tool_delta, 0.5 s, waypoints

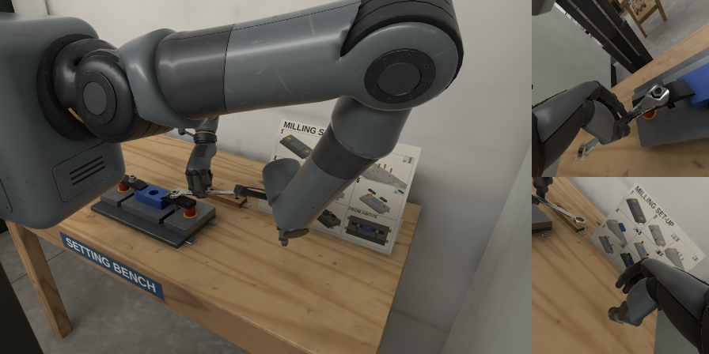R 62 498 631, 0 100 0, 36 0 93, 39, tips 17 19 123, 26 75 125, 6 74 125, -13 40 67. L -172 523 845, 15 99 -2, 21 -1 98, 14, tips 17 -30 123, 25 -61 125, 6 -61 124, -14 -43 56. Base. Camera 637, 1 49 87, 100 -2 0

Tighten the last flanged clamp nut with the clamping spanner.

R500499500500500500501t500500500i500501500m500500500r500500499 L500489499501500510486t502484495i499508497m500507496r500500500 B500500500
